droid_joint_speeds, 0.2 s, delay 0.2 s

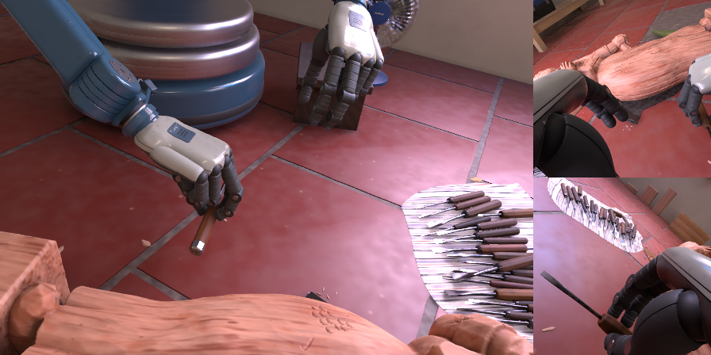R joints 34 14 -67 50 98 -23 -69, 711 41 94, 10 21 -97, 45 86 23, 17, tips 21 45 176, 34 83 178, 9 84 178, -15 60 80, -31 59 73. L joints -5 19 -5 104 30 -53 6, 631 242 261, 7 -28 -96, -99 8 -10, 100, tips 22 -5 177, 34 -124 178, 9 -127 178, -14 -57 94, -30 -55 85. Torso joints 12. Camera 1297 -60 592, -77 26 -58, 25 96 10

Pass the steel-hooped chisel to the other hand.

[-0.33, 0.13, 0.56, 0.30, 0.49, -0.29, -0.29, 0.99, 0.000, 0.000, 0.000, 0.000, 0.000, 0.000, 0.000, 0.000, 0.000, 0.000, 0.000, 0.000, 0.000, 0.000, 0.000, -0.04, 0.15, -0.09, -0.21, 1.12, 0.43, -0.60, 0.49, 0.000, -0.031, 0.000, 0.001, 0.004, 0.000, 0.000, 0.035, 0.000, 0.000, 0.000, 0.000, 0.000, 0.000, 0.000, 0.000]
